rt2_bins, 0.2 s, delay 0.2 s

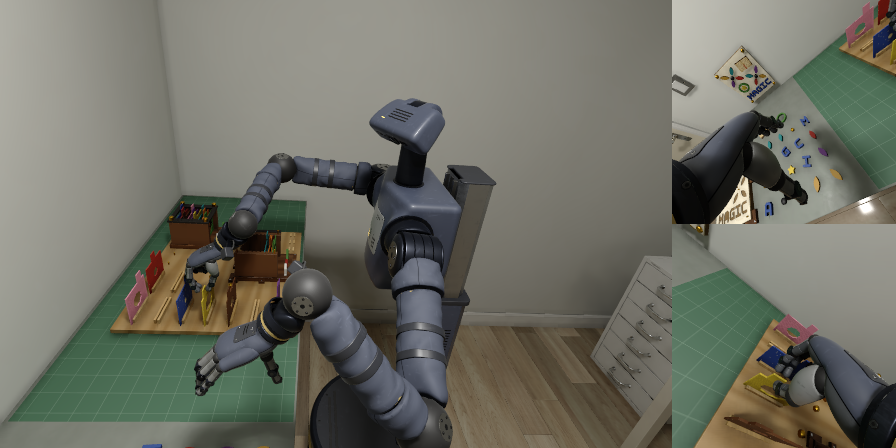R 584 70 135, 4 0 -100, 100 0 4, 11, tips 15 34 124, 24 60 125, 6 60 125, -10 40 66, -21 39 59. L 407 455 245, 0 0 -100, -100 0 0, 96, tips 15 12 123, 21 -106 124, 4 -106 125, -13 -107 122, -28 -104 102. Base. Camera 306 902 784, -7 -88 -46, -100 4 7

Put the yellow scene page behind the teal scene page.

0 128 128 128 128 128 128 248 127 125 130 129 128 129 128 127 129 128 128 130 128 128 130 128 128 128 128 128 128 0 128 128 128 128 128 128 128 128 128 128 128 128 128 128 128 128 128 128
